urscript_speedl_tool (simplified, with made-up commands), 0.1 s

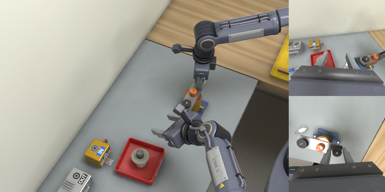R 152 1176 912, -2 100 1, 12 -1 99, 39. L 22 1103 689, -57 60 56, 70 0 72, 60. Camera 1291, -3 81 58, 100 3 0

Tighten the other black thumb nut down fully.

right: speedl(in_tool([0.000, 0.000, 0.000, 0.00, 0.00, 0.00]), a=5)
right: rq_move(255)
left: speedl(in_tool([0.000, 0.000, 0.000, 0.00, 0.00, 0.00]), a=5)
left: rq_move(116)
